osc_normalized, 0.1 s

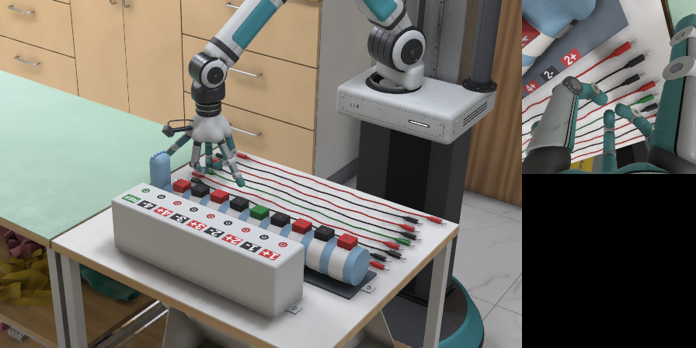R 557 -213 53, 1 1 -100, -100 -8 -1, 18, tips 0 -17 132, 112 -37 130, 10 14 133, -9 14 132, -112 -37 130. Base. Camera 1972 957 1006, -72 -52 -46, -59 81 1

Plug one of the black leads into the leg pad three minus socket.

[0.004, 0.000, -0.035, -0.006, 0.006, -0.057, 0.77, 0.000, 0.000, 0.000, 0.000, 0.000, 0.000, 0.000, 0.000, 0.000, 0.000, 0.000, 0.000, 0.000, 0.000, 0.000, 0.000, 0.000, 0.000]
